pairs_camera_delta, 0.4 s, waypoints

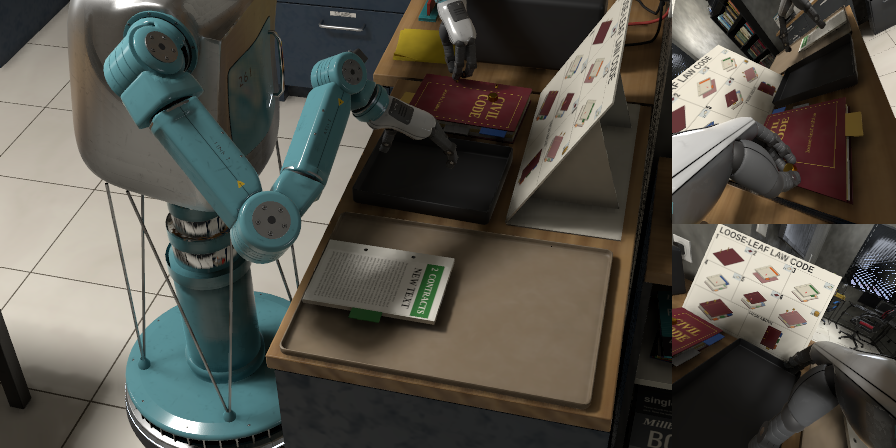R 139 -123 1792, 16 53 83, 94 17 -29, 96, tips 15 -12 123, 21 106 124, 4 106 125. L 238 -305 2080, 5 77 63, -42 -56 72, 10, tips 17 -34 124, 24 -59 125, 6 -60 125. Base. Camera 1143, -5 -78 -63

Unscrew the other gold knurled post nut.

R: position x=+0 y=+0 z=+0 | L: position x=+0 y=+0 z=+0 rotation rx=+0.0 ry=+0.0 rz=+0.1 grip=-10 thumb thumb_x=-1 thumb_y=-7 thumb_z=-2 index index_x=+0 index_y=+3 index_z=-1 middle middle_x=+0 middle_y=+4 middle_z=-3 | base forward=+0 left=+0 turn_left=+0.0
